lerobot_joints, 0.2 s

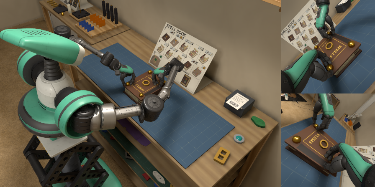R joints 83 24 -73 56 108 -77 -68, 589 -70 88, 0 1 -100, -8 100 1, 15, tips 15 32 125, 25 64 126, 7 61 126, -10 40 66, -21 39 59. L joints 93 45 -95 124 50 -71 72, 455 51 90, 0 0 -100, -97 25 0, 21, tips 15 -29 124, 24 -64 125, 6 -65 125, -10 -40 66, -22 -39 59. Torso joints 259. Base. Camera -193 -859 1081, 46 56 -70, 77 -63 0
{"right_j1.pos": 83.3, "right_j2.pos": 24.2, "right_j3.pos": -73.1, "right_j4.pos": 56.4, "right_j5.pos": 107.9, "right_j6.pos": -76.9, "right_j7.pos": -67.6, "right_grip.pos": 16, "right_thumb_x.pos": 14.9, "right_thumb_y.pos": 32.2, "right_thumb_z.pos": 125.2, "right_index_x.pos": 24.5, "right_index_y.pos": 63.6, "right_index_z.pos": 126.2, "right_middle_x.pos": 6.6, "right_middle_y.pos": 60.8, "right_middle_z.pos": 125.7, "right_ring_x.pos": -9.7, "right_ring_y.pos": 39.8, "right_ring_z.pos": 66.2, "right_little_x.pos": -21.3, "right_little_y.pos": 39.3, "right_little_z.pos": 59.5, "left_j1.pos": 93.5, "left_j2.pos": 45.1, "left_j3.pos": -94.8, "left_j4.pos": 123.7, "left_j5.pos": 50.0, "left_j6.pos": -70.9, "left_j7.pos": 71.6, "left_grip.pos": 22, "left_thumb_x.pos": 15.2, "left_thumb_y.pos": -28.8, "left_thumb_z.pos": 124.4, "left_index_x.pos": 23.8, "left_index_y.pos": -64.1, "left_index_z.pos": 125.2, "left_middle_x.pos": 6.4, "left_middle_y.pos": -65.0, "left_middle_z.pos": 124.7, "left_ring_x.pos": -9.8, "left_ring_y.pos": -40.4, "left_ring_z.pos": 65.6, "left_little_x.pos": -21.6, "left_little_y.pos": -38.8, "left_little_z.pos": 59.1, "t1.pos": 258.5, "forward.pos": 0.0, "left.pos": 0.0, "turn_left.pos": 0.0}

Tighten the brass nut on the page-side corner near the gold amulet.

{"right_j1.pos": 82.6, "right_j2.pos": 23.9, "right_j3.pos": -73.2, "right_j4.pos": 55.5, "right_j5.pos": 107.9, "right_j6.pos": -76.8, "right_j7.pos": -68.4, "right_grip.pos": 22, "right_thumb_x.pos": 14.9, "right_thumb_y.pos": 26.3, "right_thumb_z.pos": 126.2, "right_index_x.pos": 25.0, "right_index_y.pos": 63.1, "right_index_z.pos": 126.2, "right_middle_x.pos": 6.9, "right_middle_y.pos": 61.5, "right_middle_z.pos": 125.5, "right_ring_x.pos": -9.8, "right_ring_y.pos": 40.3, "right_ring_z.pos": 66.0, "right_little_x.pos": -20.9, "right_little_y.pos": 39.3, "right_little_z.pos": 58.9, "left_j1.pos": 94.4, "left_j2.pos": 49.9, "left_j3.pos": -95.4, "left_j4.pos": 120.6, "left_j5.pos": 62.5, "left_j6.pos": -55.0, "left_j7.pos": 41.2, "left_grip.pos": 4, "left_thumb_x.pos": 16.0, "left_thumb_y.pos": -40.4, "left_thumb_z.pos": 121.5, "left_index_x.pos": 23.3, "left_index_y.pos": -59.9, "left_index_z.pos": 124.4, "left_middle_x.pos": 6.4, "left_middle_y.pos": -61.4, "left_middle_z.pos": 123.9, "left_ring_x.pos": -9.8, "left_ring_y.pos": -40.2, "left_ring_z.pos": 63.1, "left_little_x.pos": -20.6, "left_little_y.pos": -39.7, "left_little_z.pos": 57.2, "t1.pos": 257.9, "forward.pos": -0.1, "left.pos": -0.1, "turn_left.pos": 0.0}
